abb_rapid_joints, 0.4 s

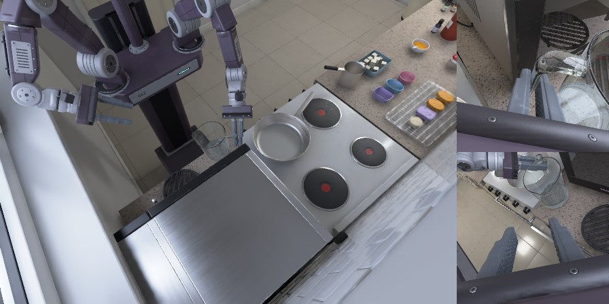R joints 50 7 128 48 80 61, 326 -206 359, 36 72 -59, 75 -60 -28, 45. L joints 2 45 117 127 40 10, 559 72 177, 62 -49 -61, -68 -73 -11, 10. Torso joints 833. Camera 951 -211 998, -41 25 -88, 60 80 -6
T_ROB_R: MoveAbsJ [50.3,6.7,128.0,48.5,79.5,61.4], vmax, fine, tool0;
T_ROB_R: g_MoveTo 45.2;
T_ROB_L: MoveAbsJ [2.2,45.1,116.9,127.0,40.0,10.3], vmax, fine, tool0;
T_ROB_L: g_MoveTo 9.6;
Set_torso [832.8];

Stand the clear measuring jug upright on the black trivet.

T_ROB_R: MoveAbsJ [50.4,6.7,128.0,48.5,79.6,61.3], vmax, fine, tool0;
T_ROB_L: MoveAbsJ [-12.1,50.5,113.1,140.3,38.7,11.4], vmax, fine, tool0;
T_ROB_L: g_MoveTo 0.0;
